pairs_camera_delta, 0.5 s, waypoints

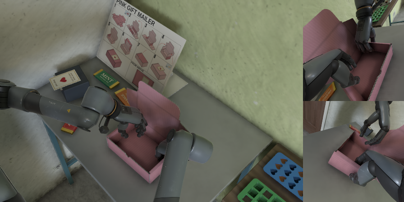R 51 219 1127, 0 66 75, -69 -54 47, 4, tips 16 38 121, 24 57 123, 6 59 123, -14 62 120. L -67 115 1134, -2 66 75, -96 20 -20, 29, tips 17 -24 123, 26 -69 125, 6 -70 125, -15 -70 121. Base. Camera 1024, 0 -66 -75

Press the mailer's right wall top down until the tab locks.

R: position x=+0 y=+1 z=+2 rotation rx=+0.0 ry=+0.0 rz=-0.1 grip=-4 thumb thumb_x=+2 thumb_y=+19 thumb_z=-7 index index_x=-1 index_y=-14 index_z=-5 middle middle_x=+0 middle_y=-7 middle_z=-3 ring ring_x=+0 ring_y=-1 ring_z=+0 | L: position x=+30 y=+62 z=-87 rotation rx=+3.9 ry=-4.8 rz=-17.6 grip=-1 thumb thumb_x=+0 thumb_y=+0 thumb_z=+0 index index_x=+0 index_y=-1 index_z=+0 middle middle_x=+0 middle_y=+0 middle_z=+0 ring ring_x=+0 ring_y=+0 ring_z=+0 | base forward=+0 left=+0 turn_left=+0.0
